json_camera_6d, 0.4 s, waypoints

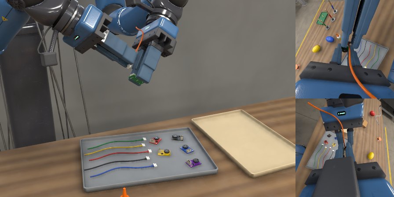R -42 -83 657, 76 48 43, 57 -18 -80, 11. L -15 -45 665, -32 88 -35, -54 13 83, 21. Base. Camera 455, 1 -91 -41
{"right": {"position": [-0.042, -0.083, 0.657], "rotation": [0.307, -0.858, 0.412, 0.567, -0.183, -0.803], "gripper": 0.011}, "left": {"position": [-0.015, -0.045, 0.665], "rotation": [-0.774, -0.457, -0.437, -0.544, 0.129, 0.829], "gripper": 0.021}, "base": [0.000, 0.000, 0.000]}

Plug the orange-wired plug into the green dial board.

{"right": {"position": [-0.039, -0.081, 0.660], "rotation": [0.311, -0.858, 0.409, 0.565, -0.180, -0.805], "gripper": 0.000}, "left": {"position": [-0.015, -0.045, 0.665], "rotation": [-0.774, -0.459, -0.436, -0.544, 0.130, 0.829], "gripper": 0.000}, "base": [0.000, 0.000, 0.000]}
